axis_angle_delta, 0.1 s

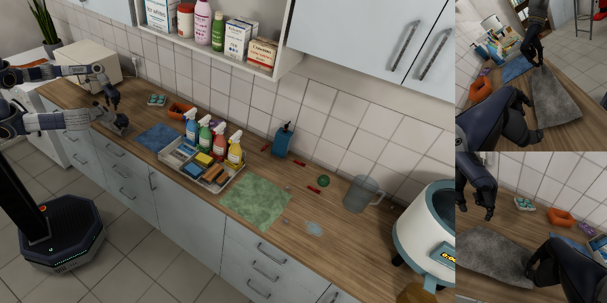R 551 -39 63, -6 24 -97, 97 26 1, 0, tips 14 38 124, 16 54 125, 7 45 63, -10 43 56, -22 42 51. L 561 164 76, -13 -6 -99, -39 92 -1, 33, tips 15 -13 125, 15 -80 126, 7 -43 74, -10 -40 66, -21 -39 60. Base. Camera 334 -1471 1197, 41 58 -70, 85 -52 7

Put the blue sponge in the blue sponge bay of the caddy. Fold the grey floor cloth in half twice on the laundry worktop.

right position: -1.8 -1.1 -0.2; rotation: 0.69 0.42 -0.59 0.2; thumb: 0.2 1.5 -0.5; index: 0.3 -1.3 -0.5; middle: 0.0 0.0 0.1; ring: 0.0 0.0 0.0; little: 0.0 0.0 0.0
left position: 0.0 0.0 0.0; gripper: 3.3; index: 0.0 -0.1 0.0; middle: 0.0 0.0 0.0; ring: 0.0 0.1 0.0; little: 0.0 0.0 0.0
base: 0.0 0.0 0.0
